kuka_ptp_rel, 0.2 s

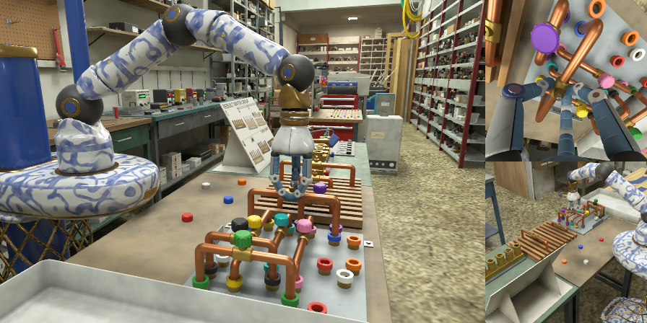R joints -18 51 -35 75 25 62 72, 623 -36 91, 0 -7 -100, 0 -100 7, 11, tips 0 -29 146, 5 3 146, -5 3 145. Torso joints 592. Base. Camera 738 -719 338, -30 92 -24, 95 31 -1

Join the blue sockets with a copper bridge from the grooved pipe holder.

PTP_REL {A1 0.05, A2 0.31, A3 0.12, A4 -0.07, A5 0.10, A6 -0.23, A7 0.03}
GRIP(10.6)
SET_thumb({thumb_x 0.0, thumb_y -10.0, thumb_z 4.9})
SET_index({index_x 10.8, index_y 6.7, index_z 10.9})
SET_middle({middle_x -11.3, middle_y 6.0, middle_z 11.2})
